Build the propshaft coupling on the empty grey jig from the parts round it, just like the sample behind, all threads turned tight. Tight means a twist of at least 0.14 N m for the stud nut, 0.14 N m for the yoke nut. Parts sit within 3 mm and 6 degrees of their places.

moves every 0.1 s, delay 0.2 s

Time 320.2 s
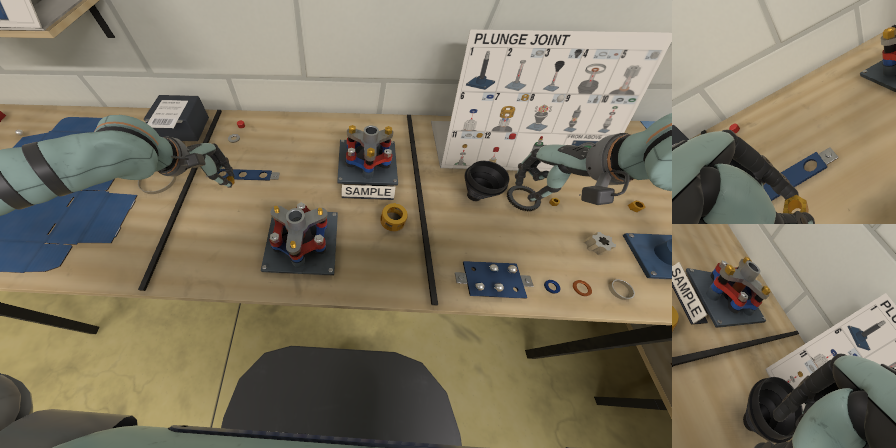C559 R585595325500600500472500596012t512522605i513557605m506536562e631528244 L448610343535593489487493401006t514475605i513449606m505462554e375554275

L543492480500526488500
L534493481500521490500
L522495478500514492500
L512497481500508495500
L505498490
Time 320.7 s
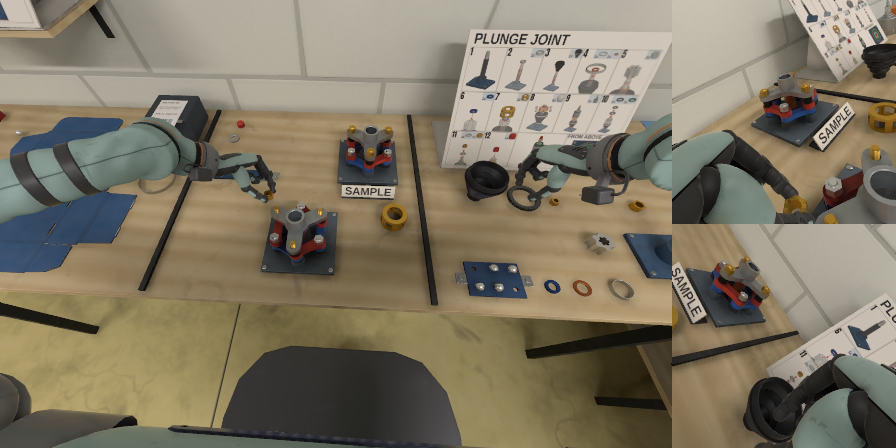C559 R585595324500600500472500596012t512522605i513557605m506536562e630528243 L468606331543586472447499415006t514475605i513449606m505462554e378559279

L501498497500501499500
hold
hold
hold
hold
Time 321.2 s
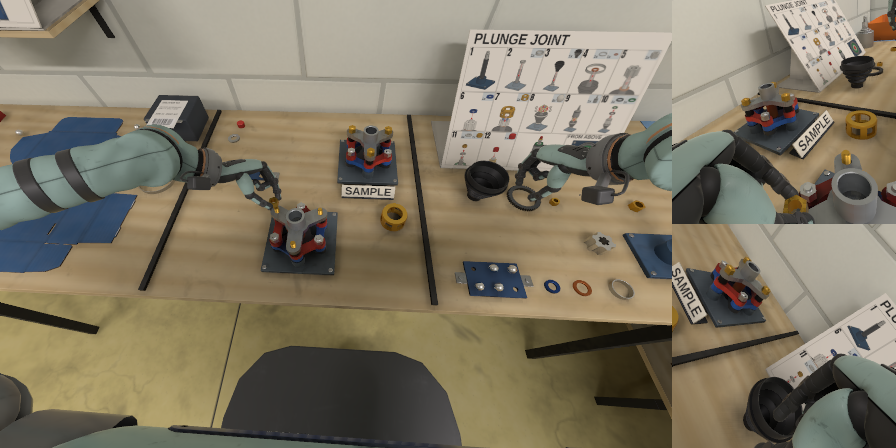C559 R585595325500600500472500596012t512522605i513557605m506536562e630528243 L469606329544585470444500417006t514475605i513449606m505462554e378559278

hold
hold
hold
L499499499
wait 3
L501501498
L501503498
L501505498t500492498
L500507499
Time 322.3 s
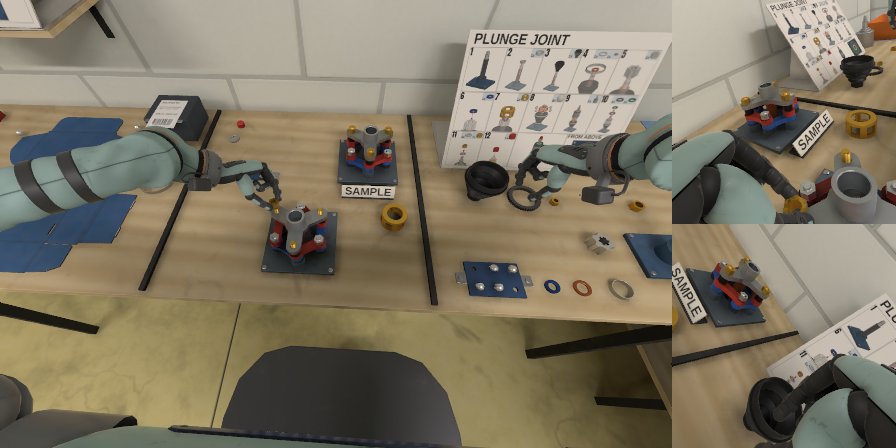C559 R585595325500600500472500596012t512522605i513557605m506536562e630528243 L469607328544585470444500417006t514475605i513449606m505462554e378560278

L500508499
L500506499
L499503499
hold
hold
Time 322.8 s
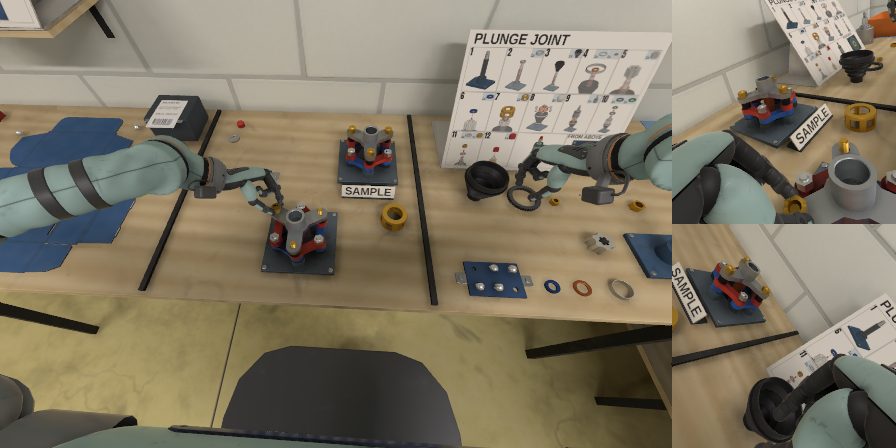C559 R585595325500600500472500596012t512522605i513557605m506536562e630528243 L469611328544585470444500417006t513474604i513449606m505462554e378562278

Lt500494498i501506498
Lt500498500i500502500
Lt500501500i500499500
Lt500502500i500499500
L500499499t500502500i500498500
Lt500503500i500498500
Lt500503500i500497500
Lt500502500i500496500m500500502
hold
Li500499499m500502504
L500498499501500501500i499500499m500500505
